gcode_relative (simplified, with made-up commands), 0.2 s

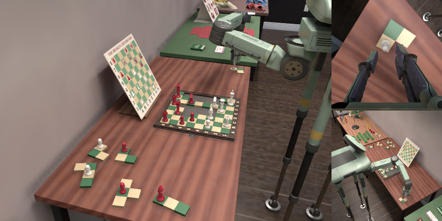R 469 -472 81, 0 1 -100, -60 80 1, 35. Base. Camera 512 1240 731, 19 -83 -53, -97 -22 1

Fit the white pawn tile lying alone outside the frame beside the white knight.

G91 G1 X0.1 Y-1.8 Z-0.5 A0.1 B-0.1 C-0.2 S34.7
